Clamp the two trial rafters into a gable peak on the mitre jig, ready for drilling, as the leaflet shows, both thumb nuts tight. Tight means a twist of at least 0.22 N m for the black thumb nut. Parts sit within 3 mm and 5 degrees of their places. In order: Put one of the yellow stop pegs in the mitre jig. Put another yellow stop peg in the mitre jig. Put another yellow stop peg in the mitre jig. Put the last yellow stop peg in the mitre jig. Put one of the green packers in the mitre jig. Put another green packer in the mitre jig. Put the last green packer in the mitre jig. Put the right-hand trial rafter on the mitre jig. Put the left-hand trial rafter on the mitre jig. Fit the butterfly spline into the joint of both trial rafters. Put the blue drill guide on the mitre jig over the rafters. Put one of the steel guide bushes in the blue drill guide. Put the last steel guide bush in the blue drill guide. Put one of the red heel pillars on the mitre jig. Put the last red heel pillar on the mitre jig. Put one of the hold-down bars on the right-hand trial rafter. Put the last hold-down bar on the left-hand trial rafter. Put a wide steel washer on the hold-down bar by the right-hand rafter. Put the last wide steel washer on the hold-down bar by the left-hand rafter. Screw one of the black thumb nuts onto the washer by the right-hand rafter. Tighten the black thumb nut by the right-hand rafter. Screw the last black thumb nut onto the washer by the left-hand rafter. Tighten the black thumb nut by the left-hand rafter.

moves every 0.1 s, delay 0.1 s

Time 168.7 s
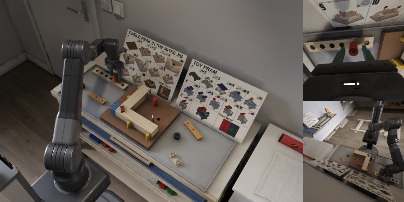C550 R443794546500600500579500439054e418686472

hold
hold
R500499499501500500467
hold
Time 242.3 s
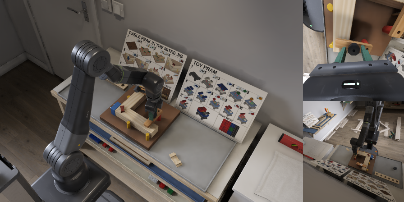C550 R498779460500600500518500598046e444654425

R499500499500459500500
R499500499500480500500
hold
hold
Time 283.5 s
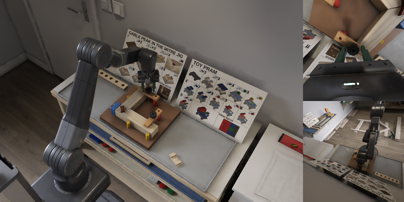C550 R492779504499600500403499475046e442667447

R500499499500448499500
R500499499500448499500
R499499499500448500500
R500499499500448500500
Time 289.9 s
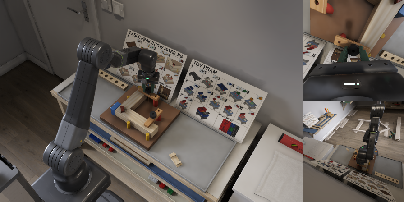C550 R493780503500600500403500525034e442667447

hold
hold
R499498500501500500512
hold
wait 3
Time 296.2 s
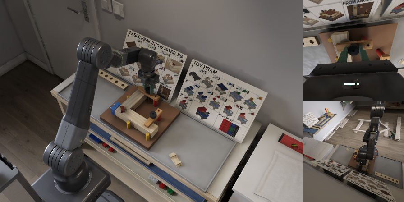C550 R493779504500600500562500422034e442667447

R498499499501554501500
R498499499501555501500
R498499499501555501500
R498499499501554500500
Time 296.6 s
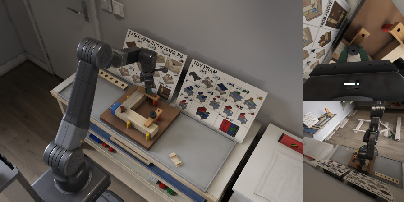C550 R493779504500600500485500401034e442667447

R498499499501554500500
R498499500501555500500
R499499500501555500500
R499499500501542500500
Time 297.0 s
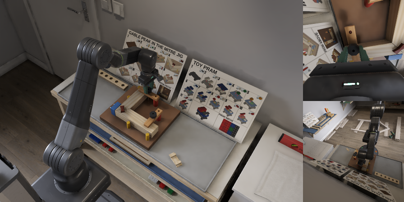C550 R493779504500600500418500442034e442667447

R499498500501521500500
hold
hold
hold
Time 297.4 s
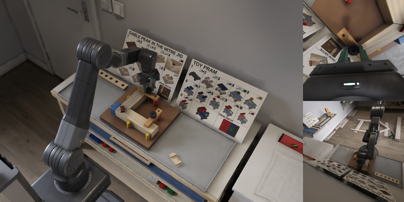C550 R493779504500600500406500466034e442667447

hold
hold
R499498500501502500511
hold
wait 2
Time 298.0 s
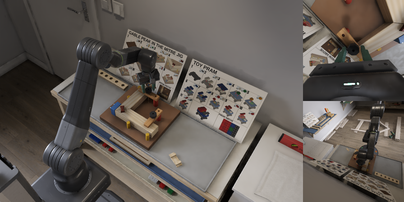C550 R493779504500600500405500468045e442667447

R500499499
R500492499
R499482498
R498469495
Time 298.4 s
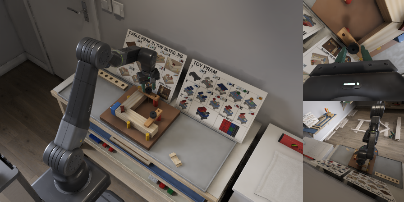C550 R493776504500600501405500468045e441665445

R498462491500500500540
R496461481500500500540
R493465470499500501540
R490472462500500501540
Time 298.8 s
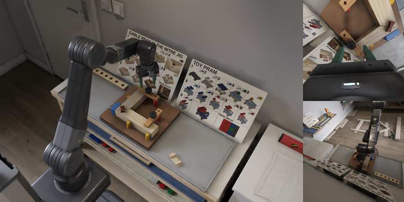C550 R491760496500600500405500468082e436657435

R489479458500500500500
R490483457
R491485461
R493486473
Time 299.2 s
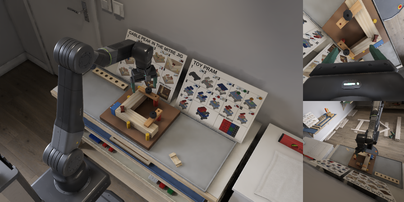C550 R486752478500600501405500468100e430648420

R495488484
R498493493
hold
R500499500
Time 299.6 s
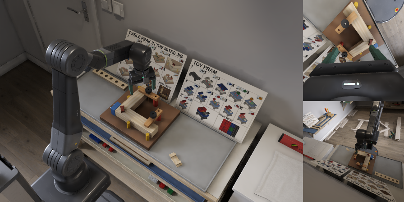C550 R485749474500600501405500468100e428646416

hold
hold
hold
hold
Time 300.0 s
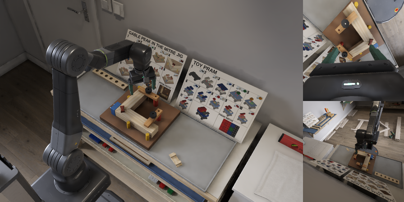C550 R485749475500600500405500468100e428646416

hold
hold
hold
hold
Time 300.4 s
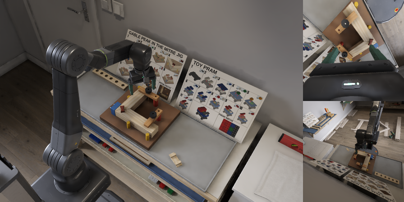C550 R485749475500600500405500468100e428646416

done
